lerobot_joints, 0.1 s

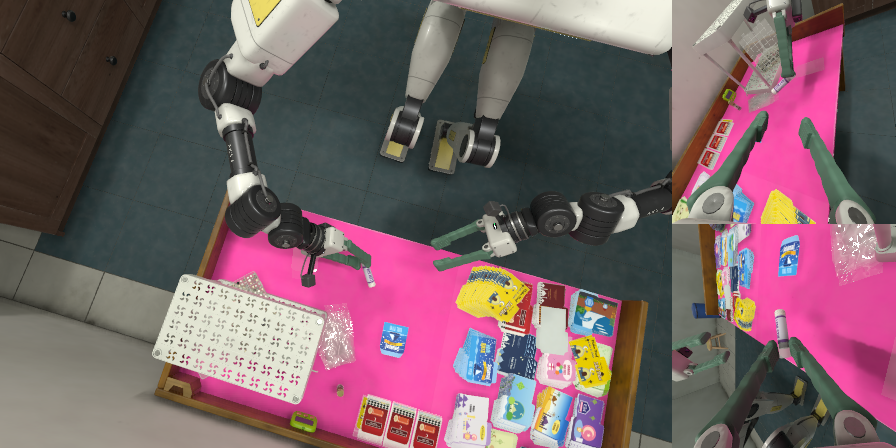R joints 82 37 -43 92 -71 -2 -76, 610 -132 129, 4 71 -70, 31 -68 -67, 17. L joints 63 41 -51 126 -28 -36 -170, 546 41 179, 49 -69 -53, -81 -14 -57, 50. Torso joints 155. Camera 709 -170 1080, -18 -5 -98, -28 96 0
{"right_j1.pos": 81.6, "right_j2.pos": 36.9, "right_j3.pos": -42.9, "right_j4.pos": 91.8, "right_j5.pos": -71.3, "right_j6.pos": -2.3, "right_j7.pos": -76.5, "right_grip.pos": 14, "left_j1.pos": 62.9, "left_j2.pos": 40.9, "left_j3.pos": -51.3, "left_j4.pos": 126.0, "left_j5.pos": -27.8, "left_j6.pos": -35.5, "left_j7.pos": -170.4, "left_grip.pos": 40, "t1.pos": 155.4}

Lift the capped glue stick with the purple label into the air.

{"right_j1.pos": 80.1, "right_j2.pos": 36.5, "right_j3.pos": -41.0, "right_j4.pos": 94.2, "right_j5.pos": -71.1, "right_j6.pos": -3.1, "right_j7.pos": -67.6, "right_grip.pos": 1, "left_j1.pos": 69.1, "left_j2.pos": 41.8, "left_j3.pos": -60.7, "left_j4.pos": 125.7, "left_j5.pos": -19.8, "left_j6.pos": -37.3, "left_j7.pos": -172.4, "left_grip.pos": 40, "t1.pos": 155.4}
